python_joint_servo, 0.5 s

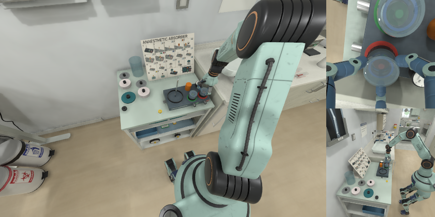R joints 31 28 101 6 43 -16, 410 -263 92, 0 -1 -100, 94 -33 0, 49, tips 0 -32 145, 29 17 146, -28 17 146. Torso joints 249. Base. Head -20 59. Camera 37 187 681, 49 -18 -86, -34 -94 0
arm.servo_j([0.547, 0.496, 1.766, 0.112, 0.744, -0.286])
arm.gripper.move(0.049)
arm.move_thumb(0.000, -0.032, 0.145)
arm.move_index(0.029, 0.017, 0.146)
arm.move_middle(-0.028, 0.017, 0.146)
torso.move(0.249)
base.move(0.000, 0.000, 0.000)
head.move(-0.352, 1.027)

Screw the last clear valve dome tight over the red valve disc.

arm.servo_j([0.544, 0.505, 1.752, 0.110, 0.763, 0.507])
arm.gripper.move(0.034)
arm.move_thumb(0.000, -0.002, 0.131)
arm.move_index(-0.008, -0.006, 0.123)
arm.move_middle(0.009, -0.005, 0.123)
